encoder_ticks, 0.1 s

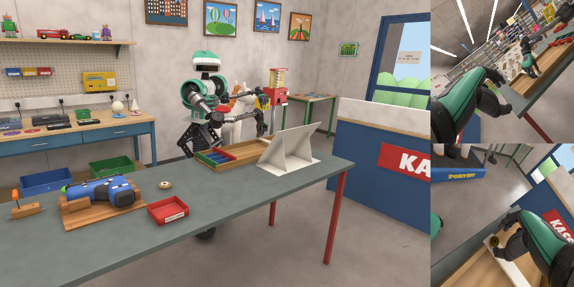R joints 56 20 -62 83 74 -67 -35, 475 49 74, 0 -1 -100, 10 100 -1, 48, tips 14 15 124, 24 78 125, 6 78 125, -10 40 66, -22 39 60. L joints -21 57 38 106 125 -70 -63, 399 363 244, 32 -47 -82, -47 68 -57, 50, tips 15 -14 124, 24 -79 125, 6 -79 125, -10 -40 66, -21 -39 59. Torso joints 339. Base. Camera 999 -1927 697, -39 86 -33, 91 42 2
2684,2278,1344,2995,2895,1287,1647,48,14,15,124,24,78,125,6,78,125,-10,40,66,-22,39,60,1811,2696,2482,3251,3474,1253,1331,50,15,-14,124,24,-79,125,6,-79,125,-10,-40,66,-21,-39,59,339,0,0,2048

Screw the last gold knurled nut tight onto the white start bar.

2671,2299,1343,3034,2888,1286,1665,47,15,16,124,24,78,125,6,78,125,-10,40,65,-21,39,59,1813,2697,2479,3247,3475,1253,1329,50,15,-15,124,24,-80,125,6,-79,125,-10,-40,66,-21,-39,59,339,0,0,2048
